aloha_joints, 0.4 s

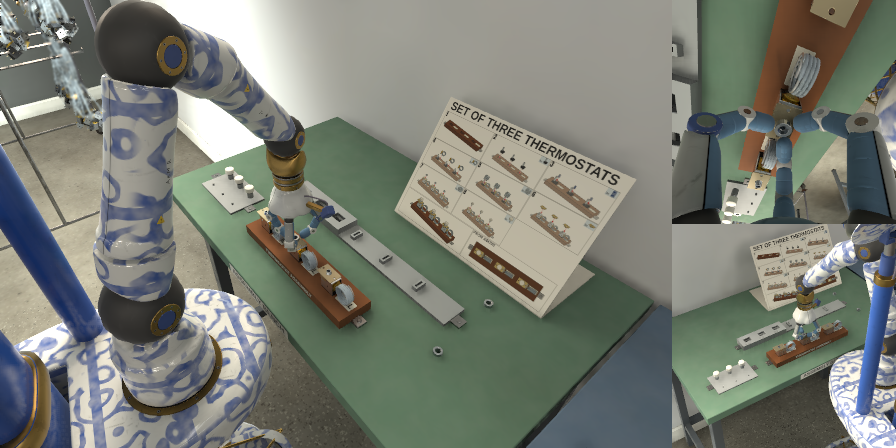R joints -27 14 6 127 -2 40 -146, 357 184 915, 0 0 -100, -100 0 0, 23, tips 0 -20 132, 17 10 133, -17 10 133. Torso joints 512. Base. Camera 124 -490 1559, 34 68 -65, 89 -46 -2
[-0.466, 0.237, 0.096, 2.209, -0.033, 0.696, -2.553, 0.16, 0.000, -0.020, 0.132, 0.017, 0.010, 0.133, -0.017, 0.010, 0.133, 0.512, 0.000, 0.000, 0.000]

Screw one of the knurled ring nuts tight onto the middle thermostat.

[-0.410, 0.240, 0.156, 2.215, -0.055, 0.685, -2.848, 0.16, 0.000, -0.020, 0.132, 0.017, 0.010, 0.132, -0.017, 0.010, 0.133, 0.512, 0.000, 0.000, 0.000]
